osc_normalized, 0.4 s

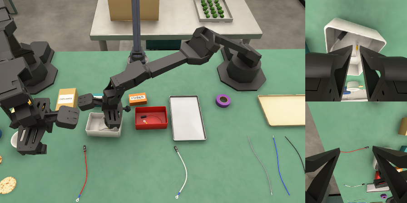R 476 -243 166, -3 -2 -100, -100 -2 4, 65. L 340 -99 31, 10 -24 -97, 98 17 6, 14. Camera 793 36 736, -62 3 -78, 3 100 1

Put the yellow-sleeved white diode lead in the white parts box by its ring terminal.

[0.000, 0.000, 0.000, 0.000, 0.000, 0.000, -0.97, 0.003, 0.011, 0.241, -0.085, 0.090, 0.415, 0.58]
